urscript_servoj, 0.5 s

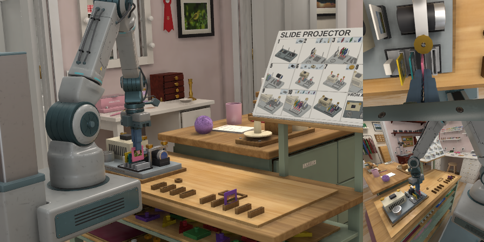R joints -7 28 21 118 -16 37 46, 456 180 118, 0 0 -100, -12 -99 0, 2. Torso joints 509. Base. Camera -792 -1128 505, 74 65 -17, 65 -76 -5
servoj([-0.1211, 0.4820, 0.3689, 2.0660, -0.2849, 0.6415, 0.7999])
rq_move(251)
set_torso([0.509])
set_base([0.000, 0.000, 0.0000])

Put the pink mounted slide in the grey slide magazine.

servoj([-0.1229, 0.4925, 0.3647, 2.0708, -0.2923, 0.6254, 0.7959])
rq_move(255)
